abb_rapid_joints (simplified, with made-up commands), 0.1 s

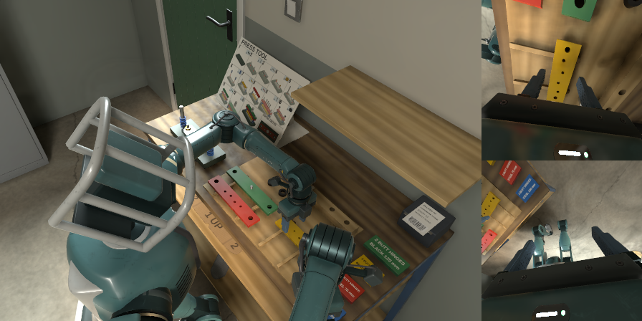R joints 140 43 -109 105 -51 98 -121, 375 -181 337, 0 0 -100, 0 -100 0, 110. L joints 81 45 -85 103 -96 90 -5, 458 194 71, 0 0 -100, 88 47 -1, 61. Torso joints 337. Base. Camera 194 -481 1055, 10 70 -71, 99 -14 0
T_ROB_R: MoveAbsJ [140.1,42.9,-108.5,105.2,-51.4,97.8,-121.1], v10, fine, tool0;
T_ROB_R: g_MoveTo 110.0;
T_ROB_L: MoveAbsJ [81.2,45.5,-84.6,102.9,-95.9,90.5,-5.0], v10, fine, tool0;
T_ROB_L: g_MoveTo 61.2;
Set_torso [337.1];
Set_base [0.0,0.0,0.0];

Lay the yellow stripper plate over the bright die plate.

T_ROB_L: MoveAbsJ [80.2,42.7,-85.2,100.6,-97.2,89.3,-4.5], v150, fine, tool0;
Set_base [-0.1,0.2,0.0];
